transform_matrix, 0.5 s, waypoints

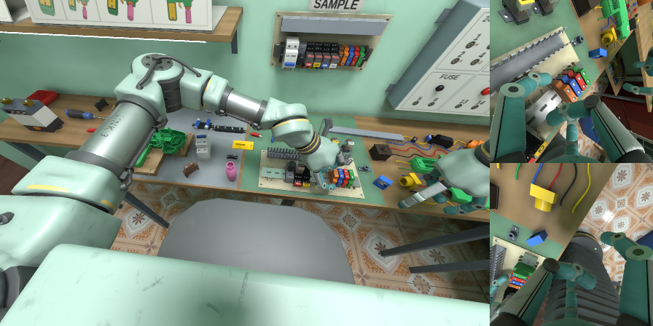R 325 -402 80, 0 0 -100, -100 1 0, 78, tips 0 26 105, 50 29 147, -50 29 147. L 392 -224 48, 1 -72 -70, 1 -70 72, 60, tips 0 -27 106, 38 -21 147, -38 -21 147. Base. Head 7 55. Camera 97 6 470, 57 7 -82, 12 -99 0
right matrix: -0.007 -1.000 0.002 0.325 -1.000 0.007 -0.001 -0.402 0.001 -0.002 -1.000 0.080; gripper: 0.078; thumb: 0.000 0.026 0.105; index: 0.050 0.029 0.147; middle: -0.050 0.029 0.147
left matrix: 1.000 0.015 0.007 0.392 0.015 -0.698 -0.716 -0.224 -0.006 0.716 -0.698 0.048; gripper: 0.060; thumb: 0.000 -0.027 0.106; index: 0.038 -0.021 0.147; middle: -0.038 -0.021 0.147
base: 0.000 0.000 0.000
head: 0.122 0.953

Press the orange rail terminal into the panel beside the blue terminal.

right matrix: -0.007 -1.000 0.002 0.325 -1.000 0.007 -0.002 -0.402 0.002 -0.002 -1.000 0.080; thumb: 0.000 0.025 0.106; index: 0.050 0.028 0.147
left matrix: 1.000 0.004 0.006 0.391 0.006 -0.959 -0.283 -0.226 0.005 0.283 -0.959 0.076; index: 0.038 -0.021 0.148; middle: -0.039 -0.021 0.148
